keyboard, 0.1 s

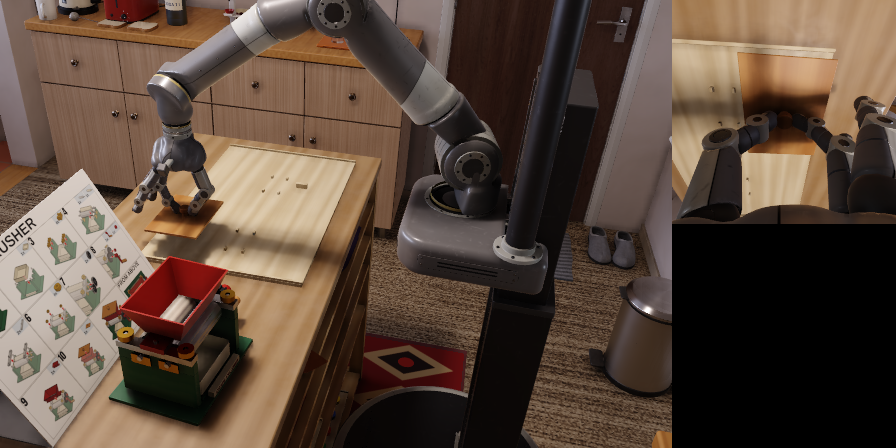R -311 776 1291, 0 100 0, -98 0 22, 16, tips 0 -20 175, 30 99 175, 0 20 177, -30 94 177. Base. Camera 877, 2 53 85, 100 -4 0

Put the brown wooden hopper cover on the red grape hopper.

> d2 r20 s12 x15
